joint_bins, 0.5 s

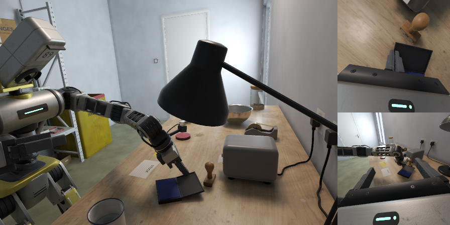R joints 26 26 19 118 -81 84 -39, 430 -197 265, 42 90 -7, 90 -40 17, 110. L joints 75 4 -70 49 -142 84 71, 658 96 32, 44 24 -86, 47 -88 0, 2. Torso joints 398. Camera 851 -514 428, -35 90 -26, 94 34 -8

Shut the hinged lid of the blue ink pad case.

128 128 128 128 128 128 128 255 136 143 68 182 93 128 197 0 128
